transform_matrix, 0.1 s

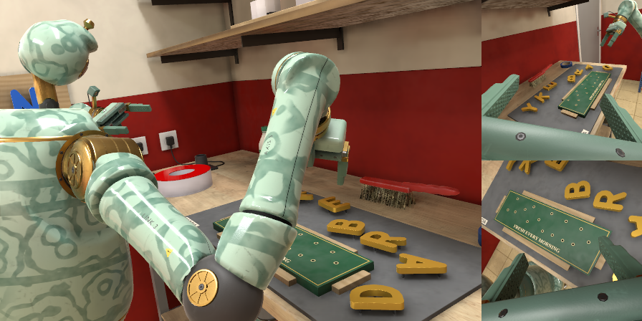R 349 -439 226, 47 41 -78, 47 -87 -17, 96. L 358 187 309, 39 -92 -7, -86 -34 -37, 110. Base. Camera -178 -872 420, 64 74 -23, 73 -67 -12
right matrix: 0.748 0.466 0.474 0.349 0.282 -0.868 0.409 -0.439 0.602 -0.172 -0.780 0.226; gripper: 0.096
left matrix: -0.316 -0.865 0.390 0.358 -0.204 -0.340 -0.918 0.187 0.927 -0.370 -0.069 0.309; gripper: 0.110
base: 0.000 0.000 0.000

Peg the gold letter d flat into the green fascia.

right matrix: 0.772 0.500 0.392 0.342 0.387 -0.859 0.334 -0.487 0.504 -0.106 -0.857 0.187
left matrix: -0.316 -0.865 0.391 0.359 -0.205 -0.340 -0.918 0.187 0.926 -0.370 -0.070 0.309
